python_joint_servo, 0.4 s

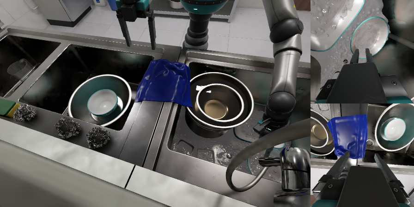R joints 100 40 -83 91 -82 103 -127, 436 -154 420, 0 0 -100, 0 -100 0, 80. L joints 46 34 -47 47 -141 49 -28, 582 370 96, 48 17 -86, 52 73 43, 20. Torso joints 129. Camera 820 49 727, -47 -23 -85, -30 95 -9
right.servo_j([1.746, 0.699, -1.444, 1.596, -1.425, 1.805, -2.219])
right.gripper.move(0.080)
left.servo_j([0.801, 0.593, -0.816, 0.820, -2.458, 0.849, -0.496])
left.gripper.move(0.020)
torso.move(0.129)

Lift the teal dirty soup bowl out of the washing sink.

left.servo_j([0.759, 0.570, -0.775, 0.771, -2.370, 0.832, -0.697])
